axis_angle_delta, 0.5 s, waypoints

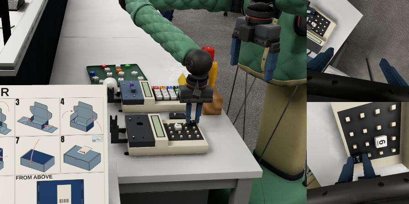R 653 189 59, 0 0 -100, 91 -42 0, 21. L 715 466 353, 0 0 -100, 0 100 0, 110. Base. Camera 1479 1145 711, -51 -74 -43, -84 55 5

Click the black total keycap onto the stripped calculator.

right position: -0.1 -0.1 0.0; rotation: -0.42 0.90 0.07 0.1; gripper: 3.1
left position: 0.0 0.0 0.0; rotation: 0.76 -0.65 -0.02 0.1
base: 0.0 0.0 0.0
